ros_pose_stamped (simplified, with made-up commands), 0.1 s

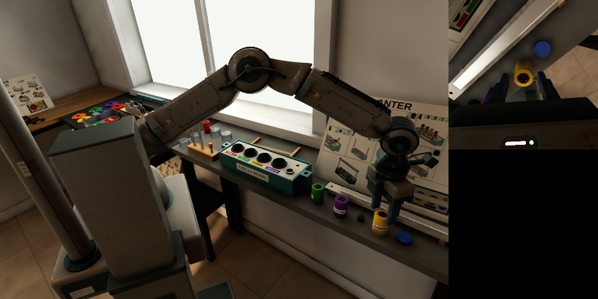R -192 -595 71, 0 -1 -100, -99 14 0, 51. Base. Camera -617 -125 624, 85 -17 -50, -27 -95 -14
pose: {position: {x: -0.1919, y: -0.5946, z: 0.0714}, orientation: {x: 0.656, y: -0.755, z: 0.004, w: 0.001}}
gripper: {position: 0.0514}
base: {forward: 0.0000, left: 0.0000, turn_left: 0.000}

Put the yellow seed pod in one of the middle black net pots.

pose: {position: {x: -0.1919, y: -0.5941, z: 0.0638}, orientation: {x: 0.656, y: -0.755, z: 0.004, w: 0.001}}
